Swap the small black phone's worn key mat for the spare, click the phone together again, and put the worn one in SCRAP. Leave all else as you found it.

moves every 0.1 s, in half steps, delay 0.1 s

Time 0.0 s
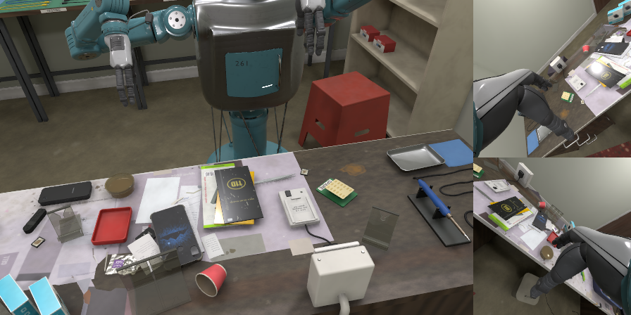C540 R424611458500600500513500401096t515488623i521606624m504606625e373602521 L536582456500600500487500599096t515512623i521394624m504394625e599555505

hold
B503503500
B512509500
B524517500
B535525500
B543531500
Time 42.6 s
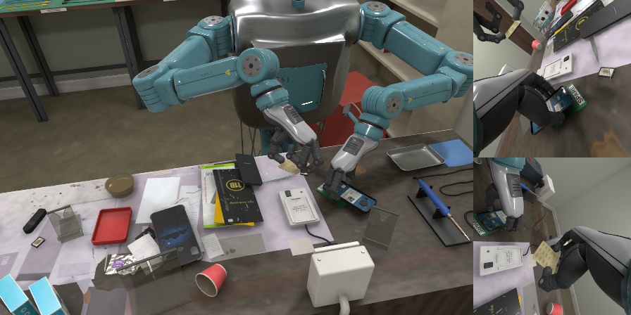C540 R522624388486596478578497437024t517520607i517574607m506544566e446601440 L556656406502600494572503570045t513482624i521422625m504421625e635611461

L502522501
L502526501
L502528501
hold
hold
L500500500t507451479m501517496
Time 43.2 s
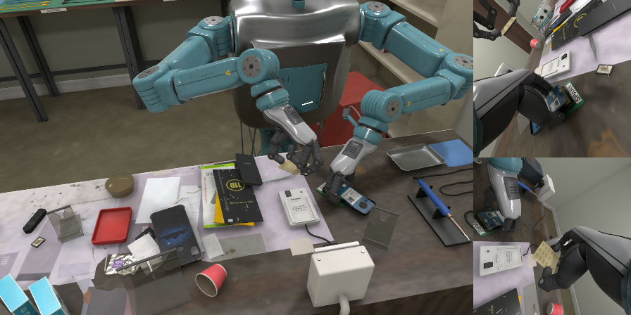C540 R522624388486596478578497437024t517520607i517574607m506544566e446601440 L556658407502600494572502570045t513482624i521423625m504422624e635612462

L501492498
L501490498
hold
hold
hold
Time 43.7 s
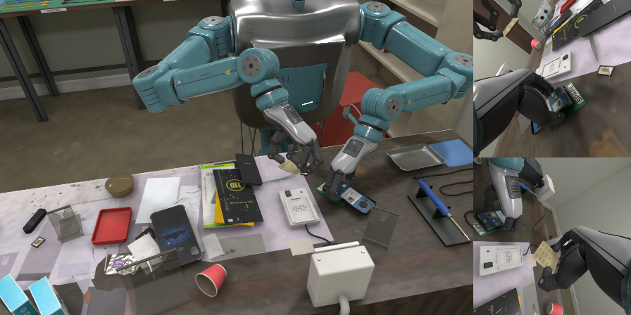C540 R522624388486596478578497437024t517520607i517574607m506544566e446601440 L556657406503600495572502570045t514482624i521422625m505421625e635612461

Lt504462487i499525494m500514496
Lt501486498i500509499m500505499
Lt500501500i500499500m500499500
Lt500501500i500499500m500499500
Lt500501500i500498500m500498500
Lt500501500i500498500m500498500
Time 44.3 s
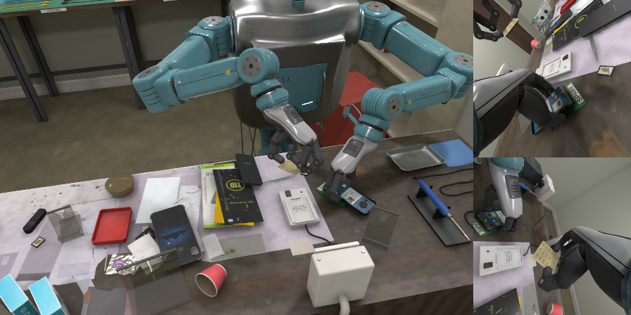C540 R522624388486596478578497437024t517520607i517574607m506544566e446601440 L556657406503600495572502570050t514485624i521421625m504420625e635612462

Lt501505499i500494500m500494500
Lt501512499i500489500m500489500
Lt501510500i500490500
Lt501506500i500495500m500495500
Li500501500m500501500
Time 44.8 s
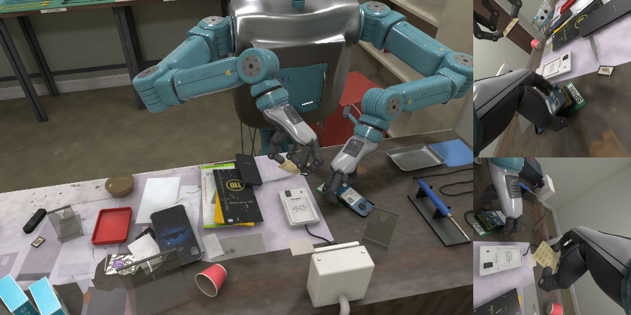C540 R522624388486596478578497437024t517520607i517574607m506544566e446601440 L556657406503600495572502570069t514494624i521411625m504410625e635612462

Lt500499500i500503500m500503500
Lt500499500
L500498500
L500494500
L499474502
L499456502e502470496
L500452500
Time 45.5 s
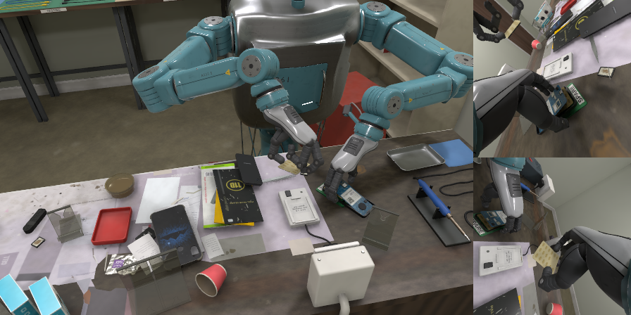C540 R522624388486596478578497437024t517520607i517574607m506544566e446601440 L556656407503600495572502570068t515495624i521412625m504411625e635611461

L500462500
L500478500
hold
hold
hold
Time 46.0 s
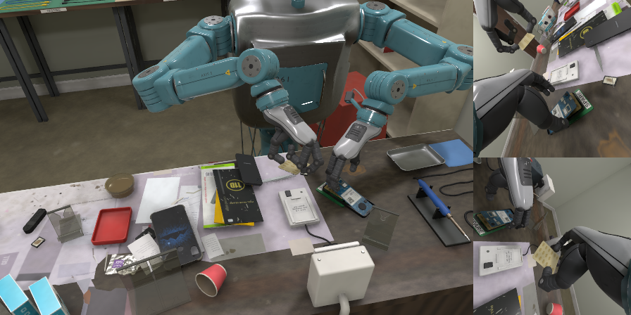C540 R522624388486597478578497437024t517520607i517574607m506544566e446601440 L556646407503600495572502570068t515495624i521412625m504411625e635606461

Li499499500m500501500
Lt500504501i498495501m500513496
Lt500510500i496488500m500534481
Lt500515500i495485499m501540463
Lt501514499i496488498m502531459
Lm502514470
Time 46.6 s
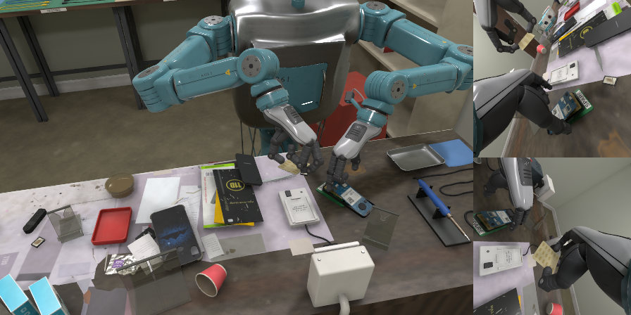C540 R522624388486596478578497437024t517520607i517574607m506544566e446601440 L556646407503600495572502570068t515506624i517398625m505449599e635606461

hold
Lt500501500m500502493
Lm500500495
L503504495504500502500t500495501i500505501
L508510489510502507500t500489501i500511501
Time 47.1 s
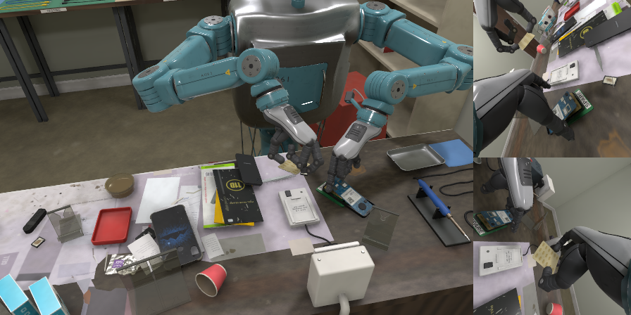C540 R522624388486596478578497437024t517520607i517574607m506544566e446601440 L556646407502600495572502570071t515513623i516395624m506457575e635606461

L517518482513502514500t500487501i500513501
L522522476517502519500t500488501
L522522476519502519500i500509491
L518518480514502517500i500511484
L511514488508502511500t500500497i500508486
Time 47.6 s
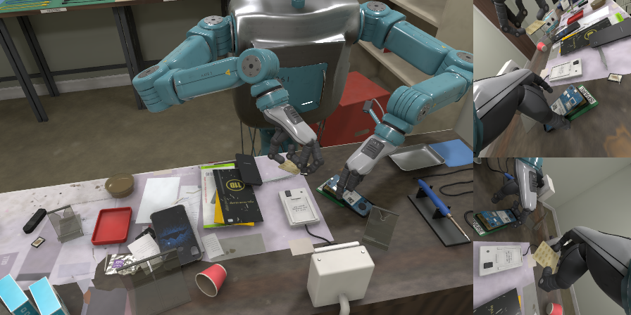C540 R522624388486596478578497437024t517520607i517574607m506544566e446601440 L560651402489599509573502569046t516496626i516414622m506457574e636610462

Lt500496494
L501502498t500491487i500500497
Lt500488489i500503499
Lt501482498i502513496m500500498
Lt499502500i499500500m500500501
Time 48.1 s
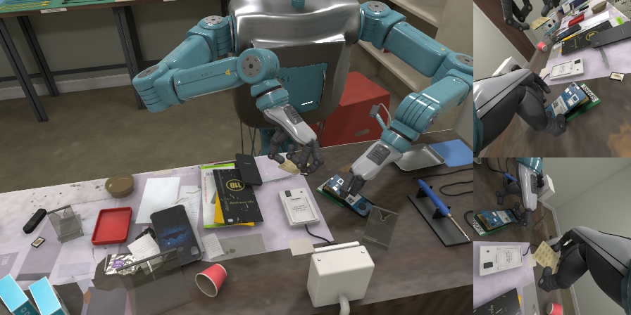C540 R522624388486596478578497437024t517520607i517574607m506544566e446601440 L561652401485598511573503568032t516486614i516421610m506457574e636612462

Lt500501496i500499500m500500501
Lt499506492i499493501
hold
L500508500
L500526500500498500500
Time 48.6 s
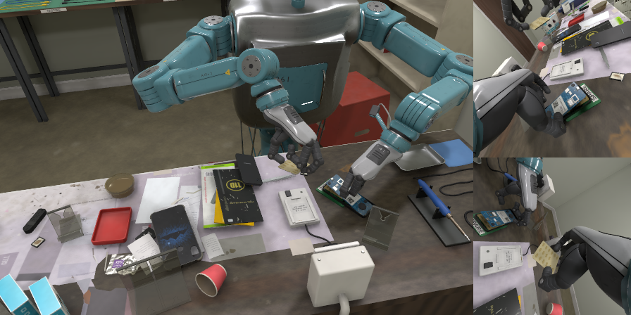C540 R522624388486596478578497437024t517520607i517574607m506544566e446601440 L561653401486598511573503568032t515486609i516421609m506457575e636612462

L500536500500496500500
L500534500
L500524500
hold
hold
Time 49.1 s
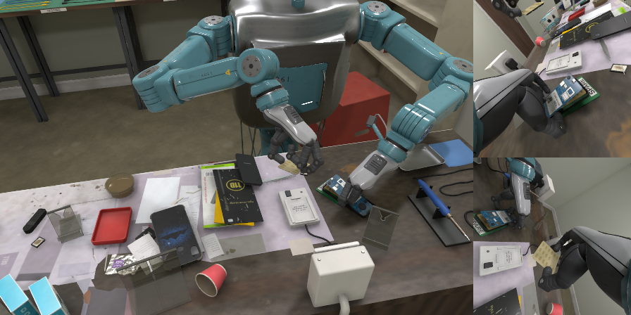C540 R522624388486596478578497437024t517520607i517574607m506544566e446601440 L561660401485598511572503570033t515486608i516421609m506457575e636616463

hold
Lt501495498i501505498
hold
Lt501495498
Lt501496499i501505500
Lt500499500i500501500
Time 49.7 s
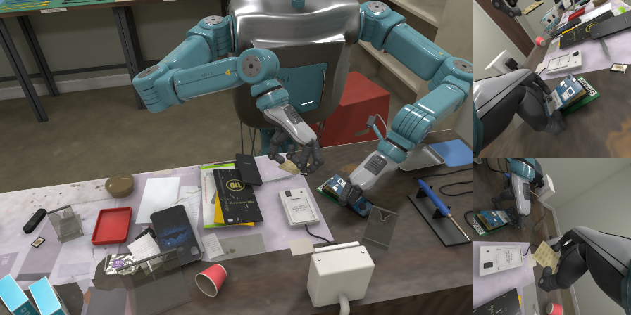C540 R522624388486596478578497437024t517520607i517574607m506544566e446601440 L561660401485598511572503569026t516482607i517425607m506457575e636616463

Lt500498499i500503499m500500498
Lt500497499m500500497
Li500504499
Lt500497500m500500497
Lm500500497
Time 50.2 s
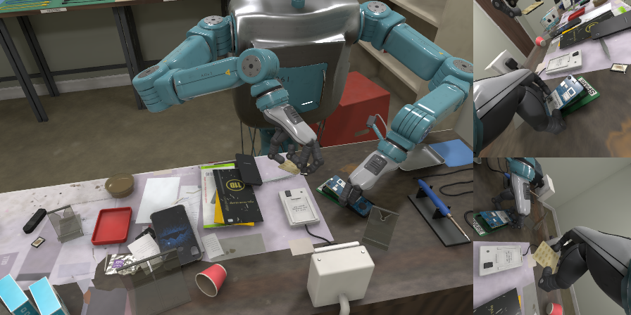C540 R522624388486596478578497437024t517520607i517574607m506544566e446601440 L561660401485598511572503570025t516481606i516426608m506456572e636616463

Lm500500497
Lm500500497
L500500500
L500498500m500500497
L500492500
L500488500
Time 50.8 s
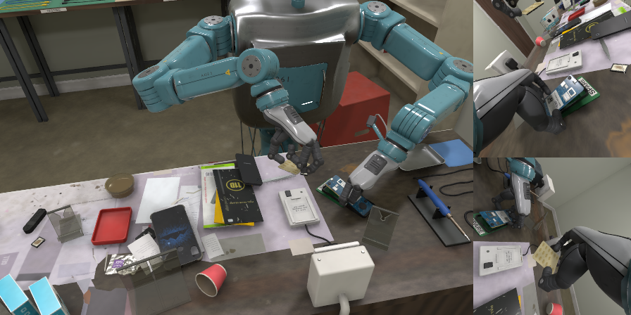C540 R522624388486596478578497437024t517520607i517574607m506544566e446601440 L561660401485598511572503569025t516481607i516426608m506456568e636616463

L500482500m500499498
L500472500
L500474500
L500486500
Le502490496
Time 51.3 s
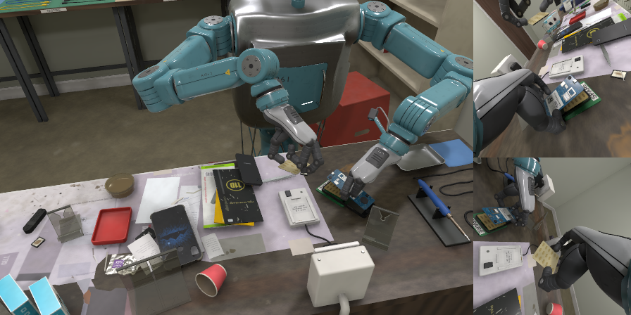C540 R522624388486596478578497437024t517520607i517574607m506544566e446601440 L561655401485598511572503570025t516481607i516426608m506455564e636614463

hold
hold
hold
L509502505496506498500
L519504511494512494500
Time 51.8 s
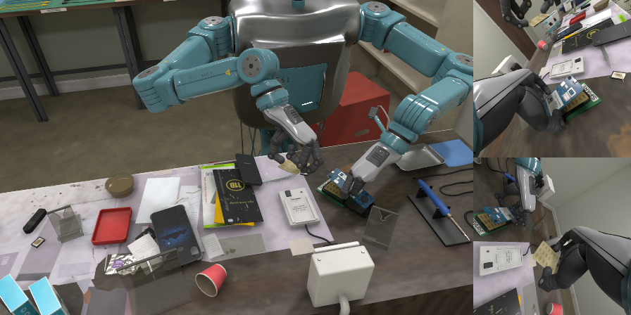C540 R522624388486596478578497437024t517520607i517574607m506544566e446601440 L561654401485598511572503569025t516481607i516426608m506455564e636612462

L533506515490520493500
L540508519486526492500
L545510522484528491500
L547508523485528490500
L547508523485530490500
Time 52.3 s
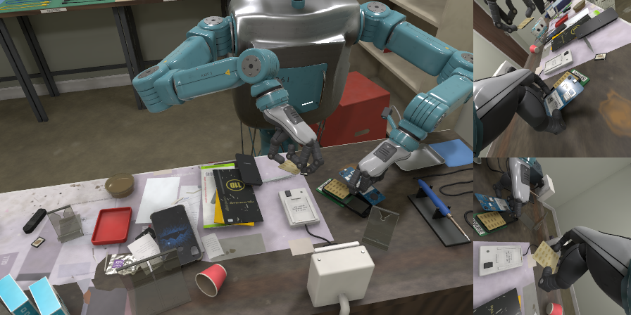C540 R522624388486597478578497437024t517520607i517574607m506544566e446601440 L570656405493600502584505554025t516481607i516426608m506455564e643613467

L543510521485528490500
L533516518489522492500
L526522512491516495500
L514526508495508497500
L505524503
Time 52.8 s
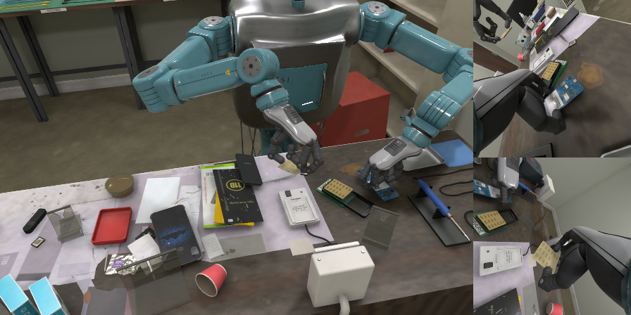C540 R522624388486597478578497437024t517520607i517574607m506544566e446601440 L580659409500600491594503534025t516481607i516426608m506455564e649615473

L500516500
hold
hold
hold
L500496500t500498499i501502499
L500492500t499500500i500501500
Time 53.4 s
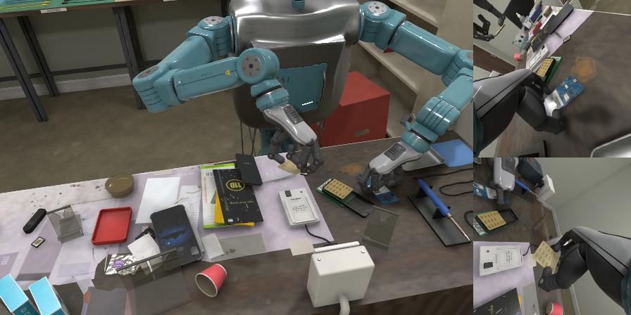C540 R522624388486596478578497437024t517520607i517574607m506544566e446601440 L581663409501600490594503533025t516481607i516426608m506455564e650616474

L500488500t499501500i500499500
L500488500t498502501i499498500
L500490500t499503501i500497500
L500488500t500504502i499496500
L498474499t500508509i499491509m500501504e500480496
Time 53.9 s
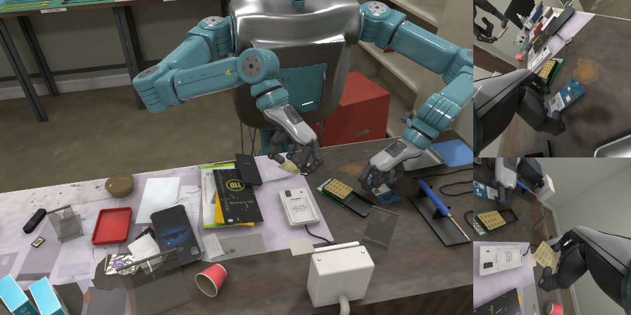C540 R522624388486596478578497437024t517520607i517574607m506544566e446601440 L581660409501600490594503533028t515482607i516424608m506455564e650615474

L490460497500496500500i499494509m500500506
L469464494500486500500t500505506i500494508m500500506
L445482493500476500500t500503503m500500506
L432492490500470500500t500501501
L431492489500466500500m500501503
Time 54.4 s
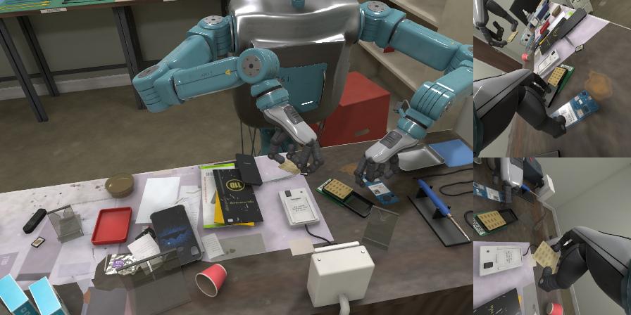C540 R522624388486596478578497437024t517520607i517574607m506544566e446601440 L574653408502600491591503542040t515491616i515415617m506456571e647611471

L435492490500468500500
L441494491500472500500m500500501
L454496493500478500500
L469498494499484502500
L485498499
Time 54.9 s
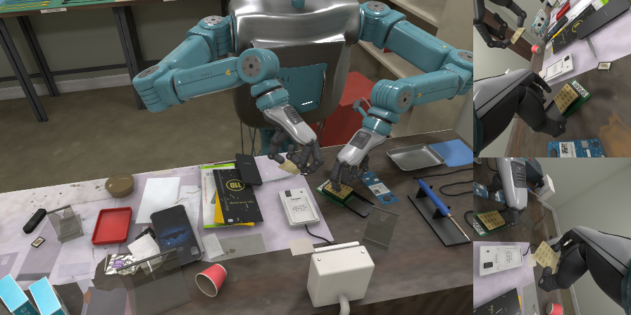C540 R522624388486596478578497437024t517520607i517574607m506544566e446601440 L558651406504600492576502565040t515491617i515415618m506456574e637610462

L496500500
L498500499
hold
L500504500t500498496i500503496
L500518500500496500500t500496492i500505492
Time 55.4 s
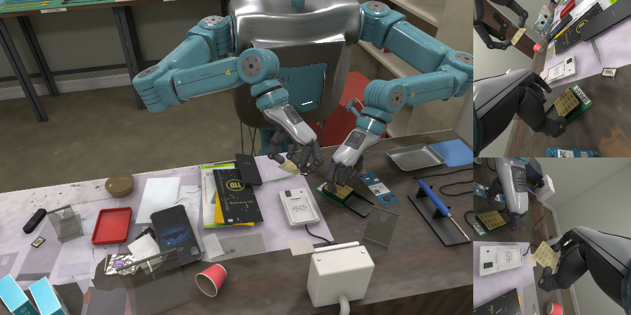C540 R522624388486596478578497437024t517520607i517574607m506544566e446601440 L556651405504600491574503567041t515491617i515415618m506456574e635611461

L500534500501492498500t500496493
L500538500t500497500i500502500m500500499e497512501
L500532500500498500500t501499499i500501499m500500501e501510503
L500518500t500499499m500500501
Lt500500498m500500501
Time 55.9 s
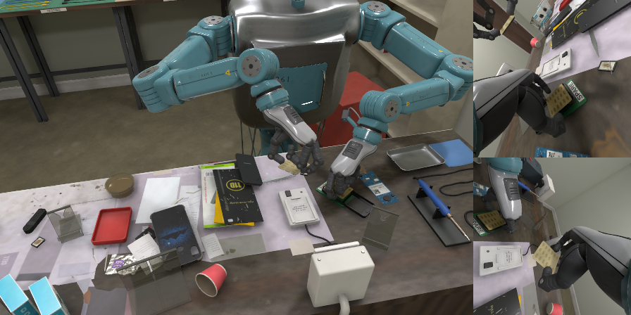C540 R522624388486596478578497437024t517520607i517574607m506544566e446601440 L556659406505600492572502570033t515486611i516420612m506456574e635613462

L500500500t500500498
Lt500500499
Lt501498498i501502498
Lt501495498i501504498
hold
Li500503499
Lt500495499i500505499
Lt500500499i500501499m500500499
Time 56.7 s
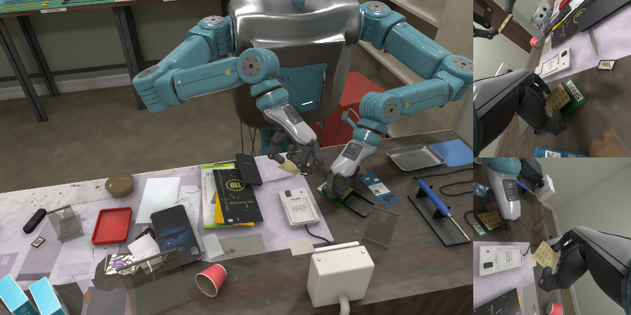C540 R522624388486596478578497437024t517520607i517574607m506544566e446601440 L556659406505600492572502570026t516482607i516425608m506456575e635614462

Lt500498499i500503499m500500498
Lt500497499m500500497
Li500503499m500500497
Lm500500497
L500502500i501504499m500500497
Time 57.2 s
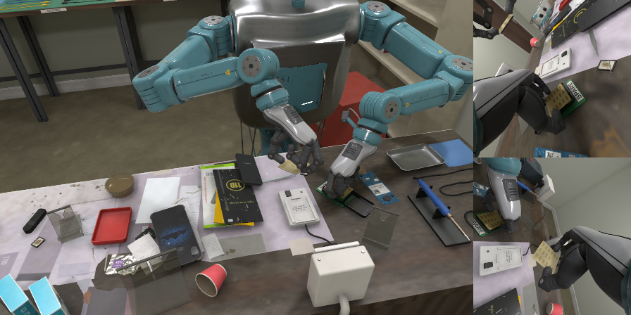C540 R522624388486596478578497437024t517520607i517574607m506544566e446601440 L556659406505600492572502570024t516480606i516426607m506456571e635614462

Lm500500497
Lm500500497
L500500500
L500496500m500500497
L500490500
L500484500
L500480500m500499498
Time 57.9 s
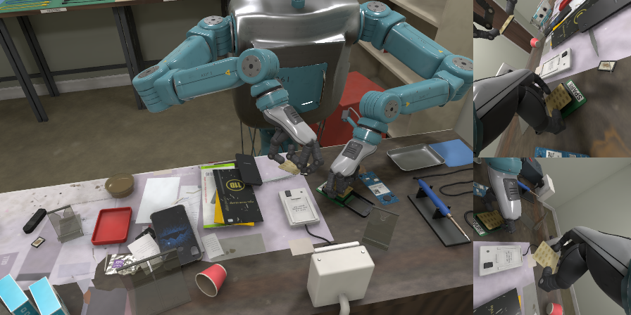C540 R522624388486597478578497437024t517520607i517574607m506544566e446601440 L556659406505600492572502570024t516480606i517426607m506456567e635613462

L500480500
L500486500
hold
hold
hold
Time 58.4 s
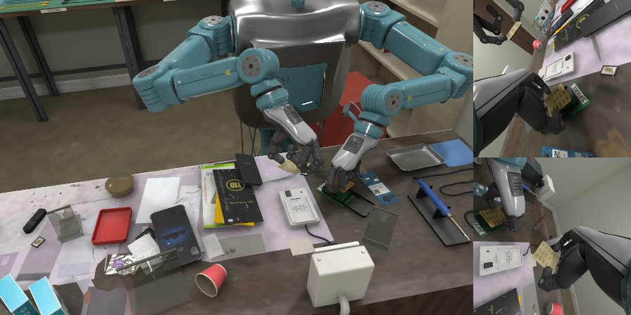C540 R522624388486596478578497437024t517520607i517574607m506544566e446601440 L556654406505600492572502570025t516480606i517426607m506455564e635612461

L487500511500506500500
L470502525500514500500
L454504539500524500500
L442506548500530500500
L434506555500534500500
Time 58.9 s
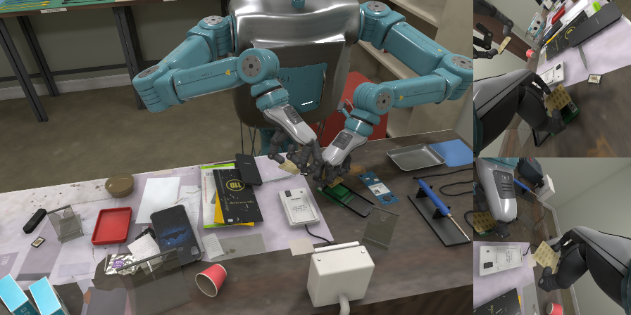C540 R522624388486596478578497437024t517520607i517574607m506544566e446601440 L549655412504600491580503560025t516480606i517426607m506455564e633612461

L429508559500536500500e468502483
L429508559500536500500
L430506557500536500500
L432506558500534500500
L435508556502532501500
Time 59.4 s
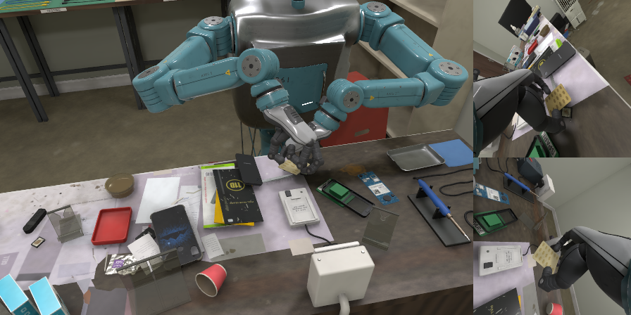C540 R522624388486596478578497437024t517520607i517574607m506544566e446601440 L532657425501599490594502534025t516480606i517426607m506455564e624614456

L448514542502526501500
L463520530500520500500
L480524516
L493524505
L500514500
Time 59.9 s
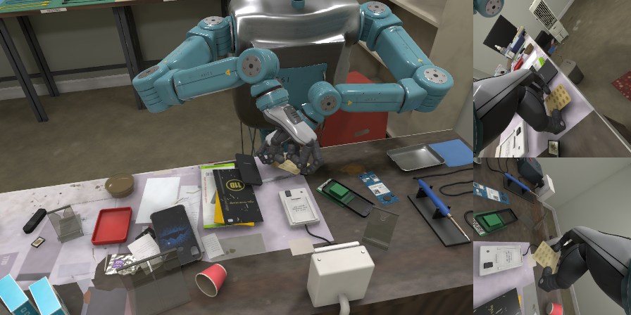C540 R522624388486596478578497437024t517520607i517574607m506544566e446601440 L520661436499600490599502514025t516480606i517426607m506455564e615617454

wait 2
L500500500
Lt501498500i500502500
L500498500t500499500i500501500
L500494500t500501500i500499500
L500490500t499501500i500498500
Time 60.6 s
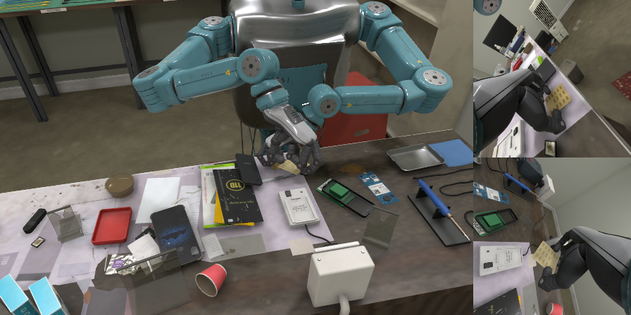C540 R522624388486596478578497437024t517520607i517574607m506544566e446601440 L520663436499600490599502514025t516480607i517426607m506455564e615618455

L500488500t499502501i500497500
L500488500t499503501
L501488498t499507506i499494505m500500502
L512478491502496501500t499511510i499492510m500501505
L527470476502490501500t498511510i499493509m500500506
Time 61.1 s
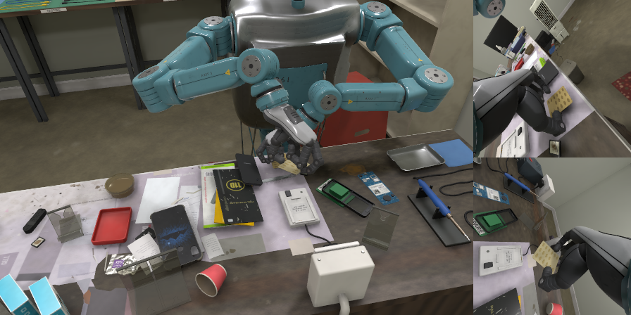C540 R522624388486596478578497437024t517520607i517574607m506544566e446601440 L520660436499600490599502514030t515484608i517422609m506455564e615616454

L551474457502480501500t498508506m500500506e539478508
L571484441504470502500t498505503m500500505
L580490432504464502500t501499500m500501504
L581494430504464502500t502497498
L582492429504464502500t502496498
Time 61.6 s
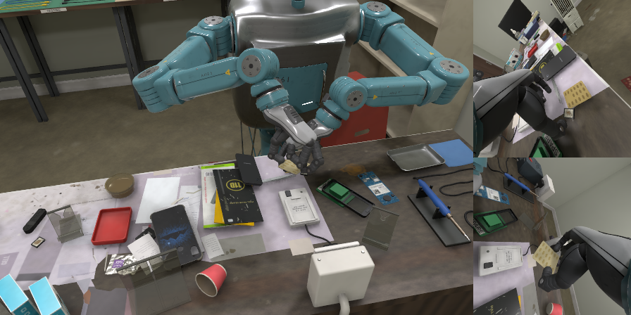C540 R522624388486596478578497437024t517520607i517574607m506544566e446601440 L534654424499600493594503534045t513495619i515415617m506456573e626613457

L581492430504466502500
L577492435502468501500
L570494443503470499500e524486511
L554494454503476499500
L538496468502484501500
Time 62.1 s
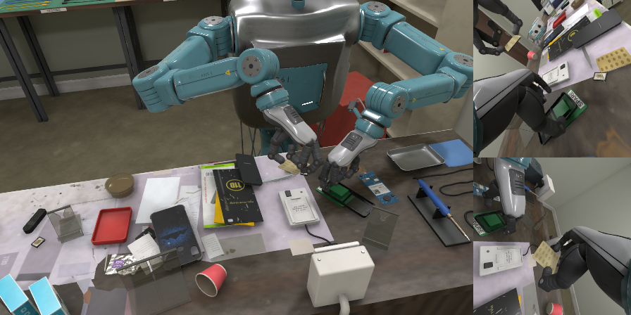C540 R522624388486597478578497437024t517520607i517574607m506544566e446601440 L555652406500600496579503561041t515491617i515415617m506457574e635611461

L519498483500492500500
L506498494500496500500
hold
hold
L497522501500496500500t500498497i500503496
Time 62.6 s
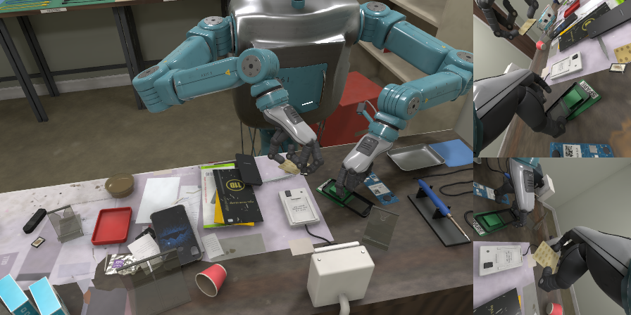C540 R522624388486596478578497437024t517520607i517574607m506544566e446601440 L560652402500600497574502568041t515491617i515415617m506457574e636610462

L496542503500492500500t500497500i500503500
L497546501500492500500t500495500i500505500m500500497
L498536499t500499500i499500500m500500501
L500522500t500498499i500502498m500500499
Lt500497499i500503498m500500497
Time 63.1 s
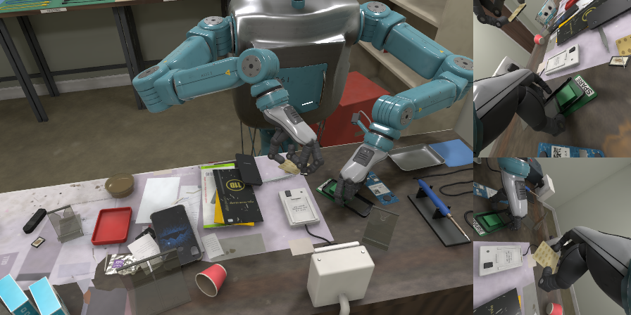C540 R522624388486596478578497437024t517520607i517574607m506544566e446601440 L560660402500600497570502571035t515488616i515419617m506457572e636614462

Lm500500497
Lm500500497
Lm500500497
L500502500t500498499m500500497
L500504500m500500497
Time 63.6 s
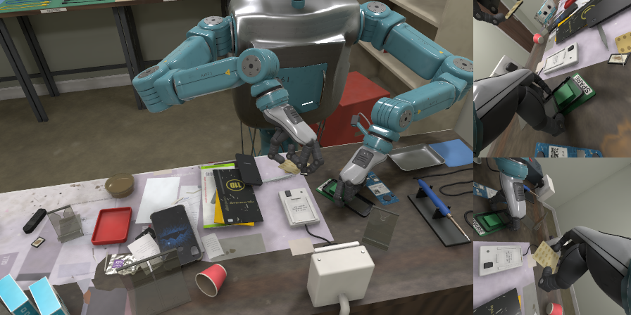C540 R522624388486596478578497437024t517520607i517574607m506544566e446601440 L560661402500600497570502571033t515487615i515420615m506457569e636615463

L500506500i501502499m500499498
L500508500m500499498
hold
Li500502499
Lt500497499
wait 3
L500502500
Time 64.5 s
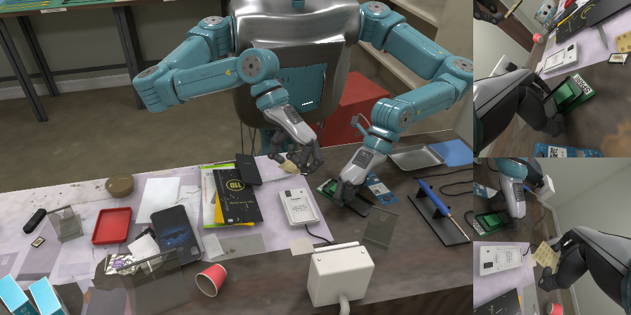C540 R522624388486596478578497437024t517520607i517574607m506544566e446601440 L560661402500600497570503571034t515487613i515420613m506456566e636615463

L500498500
L500492500
L500486500i501503499
L500474500t500497500
L500466500t500497499i500503499m500500499
L500474500t501497499m500500498
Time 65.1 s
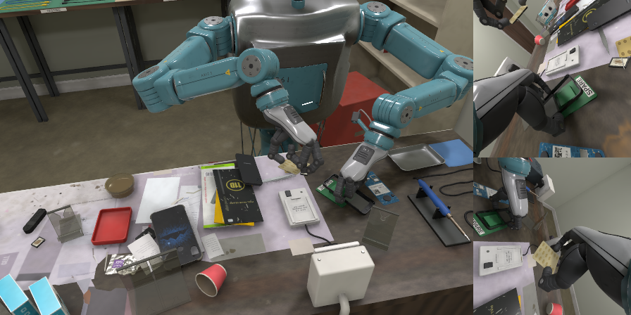C540 R522624388486596478578497437024t517520607i517574607m506544566e446601440 L560658402500600497570502571032t515486613i516422613m506456566e636614462

hold
Lm500499498
Li501503499
hold
L501500507498508499500
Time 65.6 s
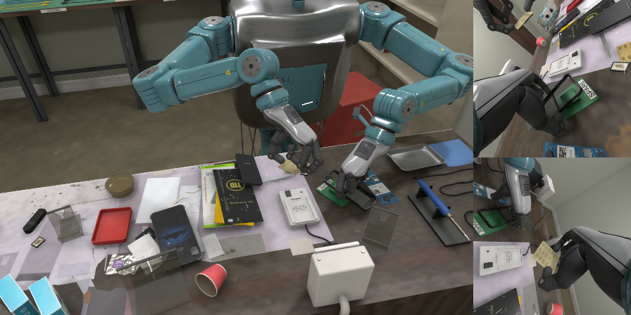C540 R522624388486596478578497437024t517520607i517574607m506544566e446601440 L560655402500600497570502571032t516485612i515422612m506455563e636612462

L501498514498516499500
L502496522500524500500e514492508
L502496526499530502500
L503496529497536501500
L503496531498538499500
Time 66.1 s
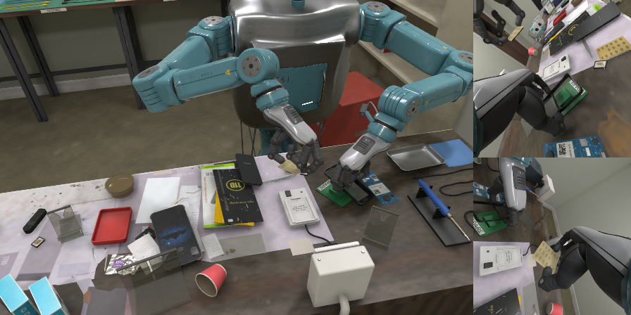C540 R522624388486596478578497437024t517520607i517574607m506544566e446601440 L560654406499600496581503558032t516485612i516422612m506455563e638611464

L502496530500538500500
L502496530500536500500
L503496531498536499500
L503496531498538499500
L503498531497538501500
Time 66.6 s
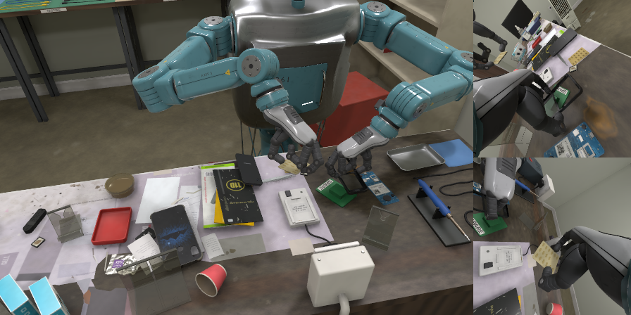C540 R522624388486597478578497437024t517520607i517574607m506544566e446601440 L561653415498600494597504524032t516485612i516422612m506455563e641612466

L503498531499538502500
L503500531500538500500
L502504530498536499500e496498498
L502508530498536499500
L503506531498538499500
